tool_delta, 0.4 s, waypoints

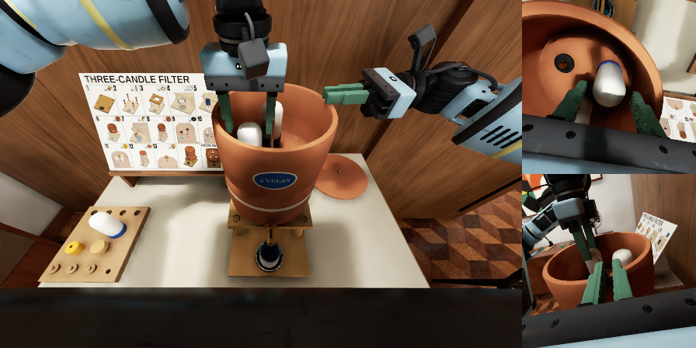R 136 166 334, -100 5 -2, -2 0 100, 12. L -22 192 273, 0 100 0, -100 0 5, 62. Base. Head 0 51. Camera 554, 0 78 63, 100 0 0

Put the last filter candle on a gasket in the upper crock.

R496500500500498500500 L506537451500500485500 B500500500
